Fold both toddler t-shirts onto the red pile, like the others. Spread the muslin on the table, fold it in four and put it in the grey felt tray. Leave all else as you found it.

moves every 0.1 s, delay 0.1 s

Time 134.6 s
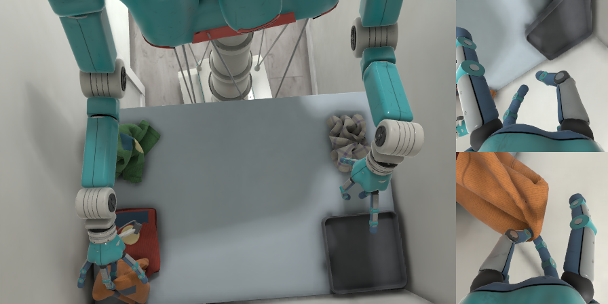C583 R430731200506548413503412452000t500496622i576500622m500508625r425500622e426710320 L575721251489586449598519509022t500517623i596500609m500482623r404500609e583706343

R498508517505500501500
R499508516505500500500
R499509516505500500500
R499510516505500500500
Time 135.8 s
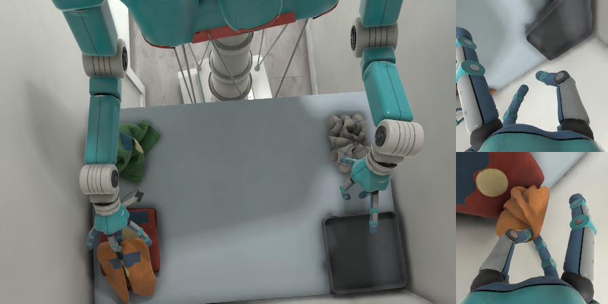C583 R429747220505566425505425434000t500496622i576500622m500508625r425500622e425713333 L575721251489586449598519509022t500517623i596500609m500482623r404500609e583706343

R499514513504500500500
R499514512504500500500
R499514512504500500500
R499514512504500500500
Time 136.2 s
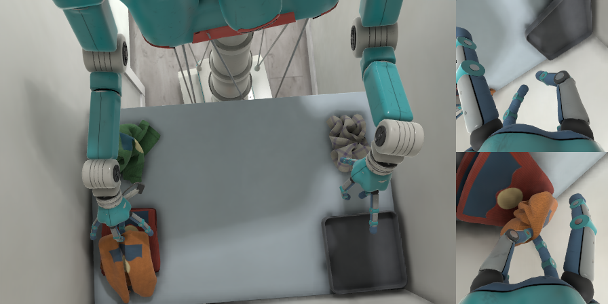C583 R428753225505571429505429429000t500496622i576500622m500508625r425500622e425713336 L575721251489585449598519509022t500517623i596500609m500482623r404500609e583706343

R499514512503500500500
R499514511503500501500
R499515511503500501500
R500514510503500500500
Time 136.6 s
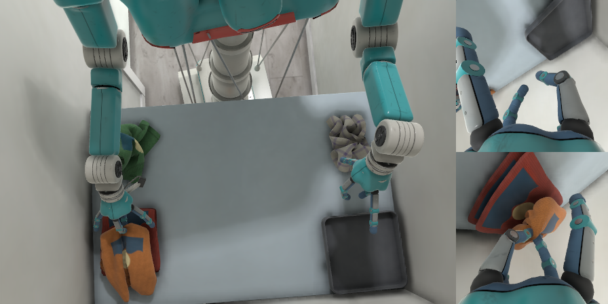C583 R428760230505574433506433426000t500496622i576500622m500508625r425500622e425713339 L575721251489585449598519509022t500517623i596500609m500482623r404500609e583706343

R499512509502500500500
R499509506502500500500
R500506504
R500502502
